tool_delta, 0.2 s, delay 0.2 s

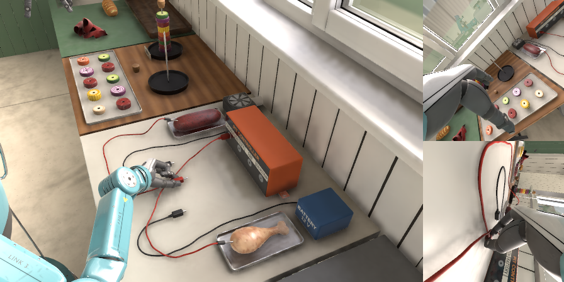R -100 717 665, 74 63 24, -31 0 95, 1, tips 14 35 125, 16 58 126, 7 43 70. L -484 395 1047, 0 100 0, -91 0 -41, 96, tips 15 12 123, 21 -106 124, 4 -106 125. Base. Camera 731, 0 65 76, 100 0 0

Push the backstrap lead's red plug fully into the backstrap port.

R470501492500500499499t502517495i502484494m500500495 L500500500 B500500500
